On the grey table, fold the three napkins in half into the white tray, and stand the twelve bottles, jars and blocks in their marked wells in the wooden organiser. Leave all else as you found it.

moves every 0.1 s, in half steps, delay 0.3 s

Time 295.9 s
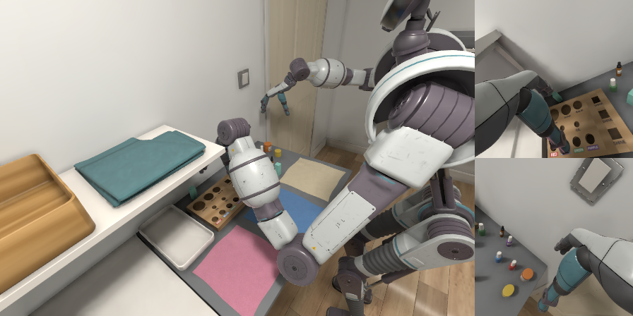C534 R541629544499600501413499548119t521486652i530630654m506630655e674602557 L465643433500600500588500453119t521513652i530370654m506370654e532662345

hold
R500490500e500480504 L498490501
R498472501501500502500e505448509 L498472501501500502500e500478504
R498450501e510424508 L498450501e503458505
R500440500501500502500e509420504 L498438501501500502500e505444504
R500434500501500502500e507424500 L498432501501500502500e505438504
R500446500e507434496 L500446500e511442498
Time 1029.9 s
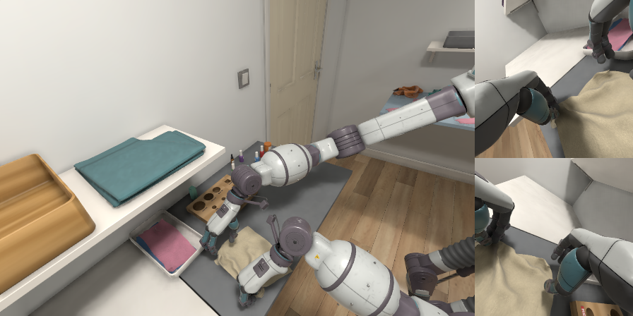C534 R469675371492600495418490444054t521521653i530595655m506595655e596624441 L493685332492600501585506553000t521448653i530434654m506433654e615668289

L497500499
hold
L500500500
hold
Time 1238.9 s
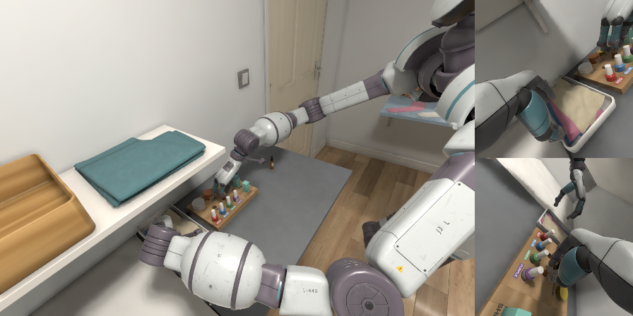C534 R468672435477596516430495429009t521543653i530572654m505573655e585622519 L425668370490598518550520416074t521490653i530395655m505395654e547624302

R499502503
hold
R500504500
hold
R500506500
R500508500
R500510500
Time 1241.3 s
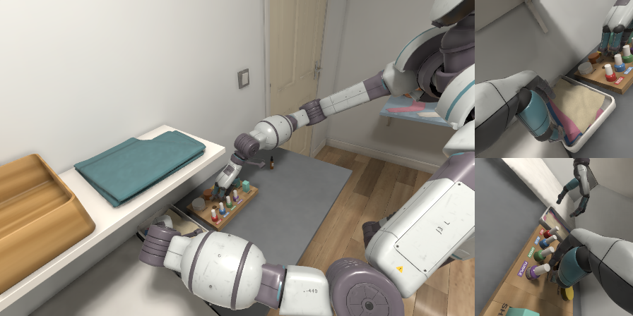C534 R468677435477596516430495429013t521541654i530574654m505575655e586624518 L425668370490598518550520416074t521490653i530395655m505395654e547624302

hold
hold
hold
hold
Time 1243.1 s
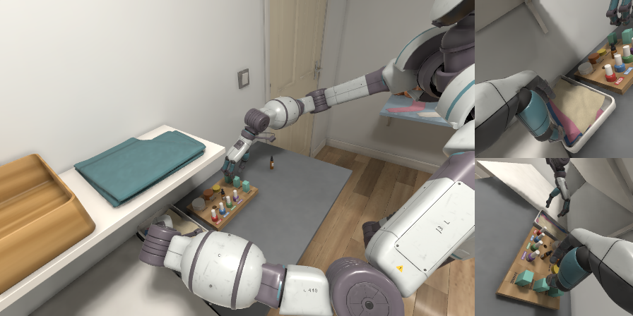C534 R486658453484598509424493436029t521533654i530583654m505583655e601617539 L425668370490598518550520416074t521490653i530395655m505395654e547624302

R568502568493508493500
R568502568493508493500
R567502567494506494500e579470548
R566502565494504494500
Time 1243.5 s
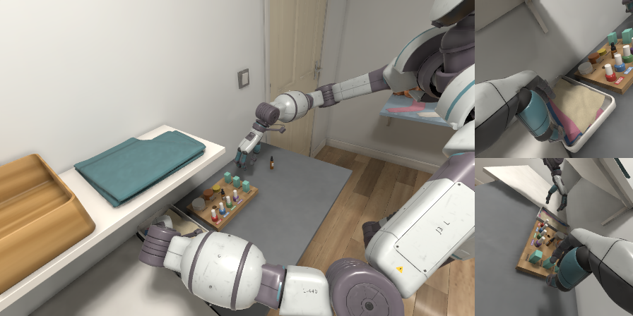C534 R501657467488599505420494440029t521533654i530583654m505583655e617614550 L425668370490598518550520416074t521490653i530395655m505395654e547624302

R565502568494504494500
R567508567494506494500
R566506565494506494500
R562508555495504496500
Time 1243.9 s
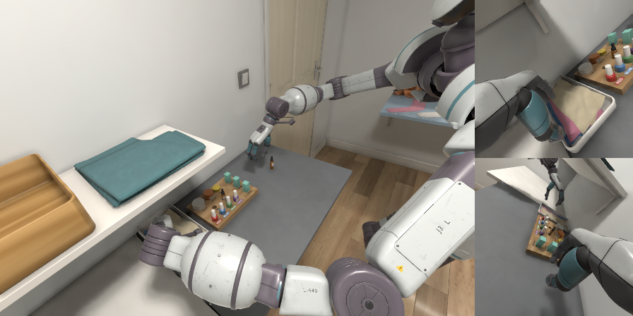C534 R515658481492600501418494443029t521533654i530583654m505583655e634608560 L425668370490598518550520416074t521490653i530395655m505395654e547623303

R553512545497502495500
R532524525498502497500
R511532510
R500526500
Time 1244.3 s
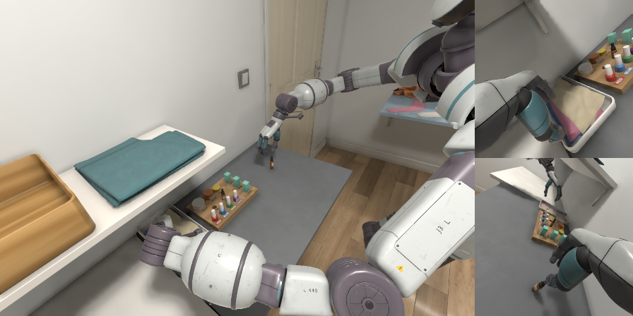C534 R527659492494600498416494446029t521533654i530583654m505583655e647603565 L425667370490598518550520416074t521490653i530395655m505395654e547623303

hold
hold
hold
R501506502
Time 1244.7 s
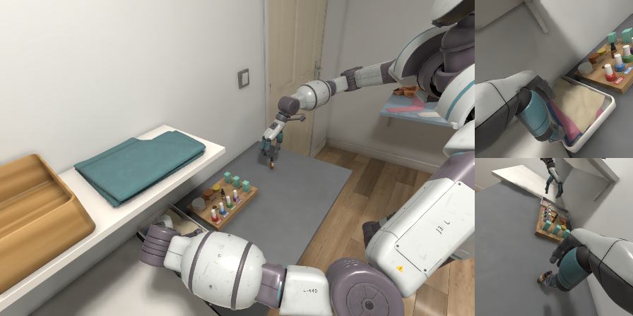C534 R529664494495600497416495446029t521533654i530583654m505583655e652602566 L425668370490598518550520416074t521490653i530395655m505395654e547624303

R500514500m501499499
R502524499
R501530497t500501500m500499500
R501532497i500499500
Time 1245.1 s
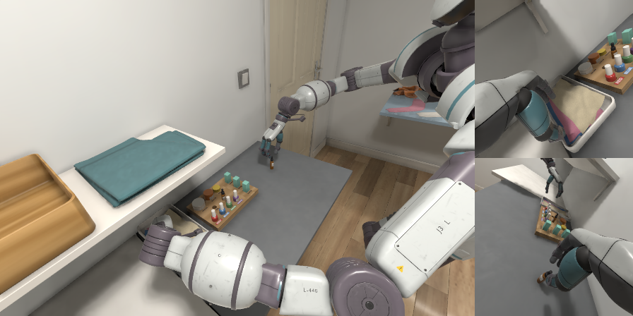C534 R530666494496600497416495446029t521533654i530583654m505583655e652602566 L425668370490598518550520416074t521490653i530395655m505395654e547623303

R501530497e497506499
R502524499
R500516500
R500506500
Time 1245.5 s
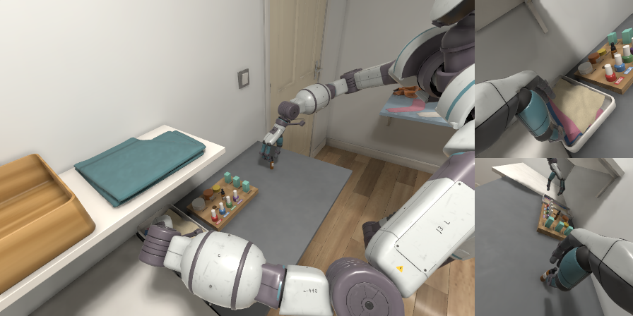C534 R530672494496600497416495446028t521534654i530582654m506582655e652605565 L425668370490598518550520416074t521490653i530395655m505395654e547624302

hold
hold
hold
Rt500505500i500498501m500496500
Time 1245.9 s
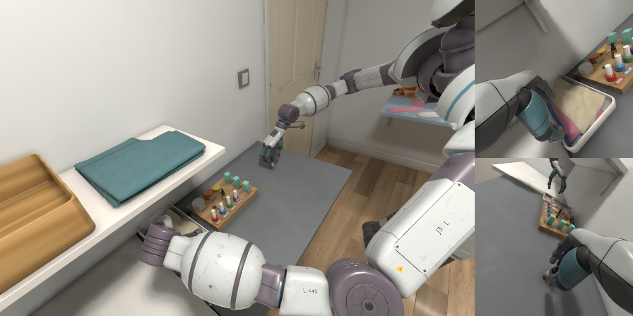C534 R530674494495600497416495446027t521534654i530582654m505582655e652605565 L425668370490598518550520416074t521490653i530395655m505395654e547624302

Rt500506500i500496501m500495500
Rt500506500i500495500m500495500
Rt500506500i500493500m500494500
Rt500506500i500493500m500495500
Rt500506500i500493500m500494500
Rt500506499i500492499m500494499
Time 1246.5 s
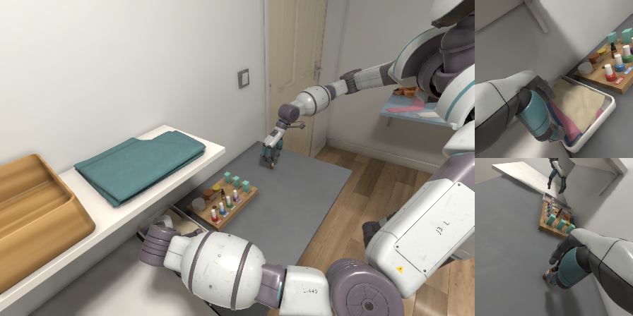C534 R530674494496600497416495446016t521540654i530577655m506577655e652605565 L425668370490598518550520416074t521490653i530395655m505395654e547624302

Rt500501499i500493499m500499499
Rt500505498i500498499m501499499
Rt500509498i499498499m501498499
Rt501508498
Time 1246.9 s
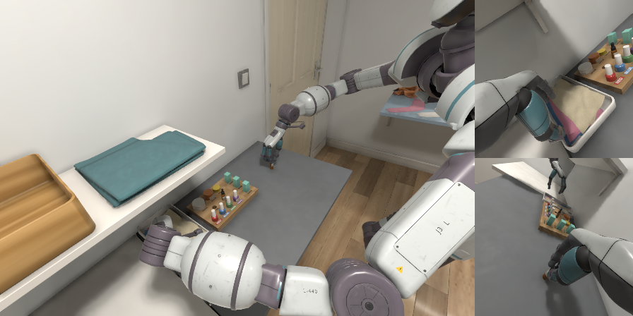C534 R530674494495600497416495446005t522545654i530569655m505571655e652605565 L425668370490598518550520416074t521490653i530395655m505395654e547624302

hold
Rt500506498
hold
hold
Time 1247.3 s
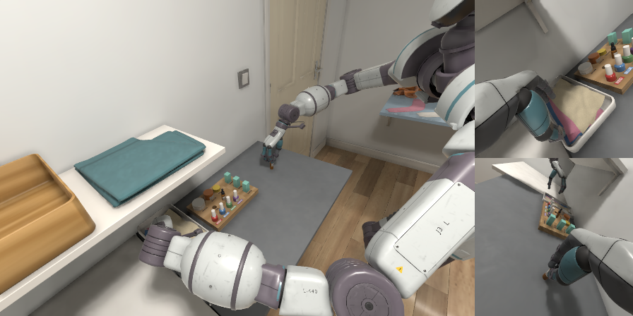C534 R530674494496600497416495446004t522546653i530569655m506572655e652605565 L425668370490598518550520416074t521490653i530395655m505395654e547624302

R500480500
R500458500
R497440499
R493434493
